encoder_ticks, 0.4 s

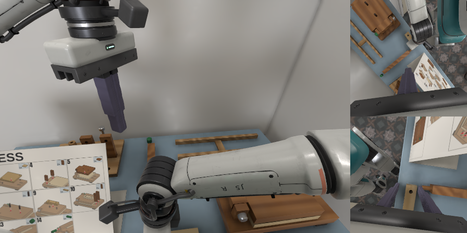R joints 102 -17 -110 95 -77 59 -19, 256 160 43, -7 10 -99, 82 57 0, 66. L joints 124 61 -84 117 -58 112 -23, 328 267 328, 1 0 -100, -100 -7 -1, 0. Torso joints 361. Base. Camera 148 41 528, 73 38 -56, 47 -89 0
3210,1860,794,3129,1172,2720,1837,66,3460,2744,1089,3374,1392,3328,1784,0,361,0,0,2048

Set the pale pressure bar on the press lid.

3213,1866,804,3115,1199,2751,1811,65,3459,2743,1089,3373,1392,3327,1784,0,361,0,0,2048
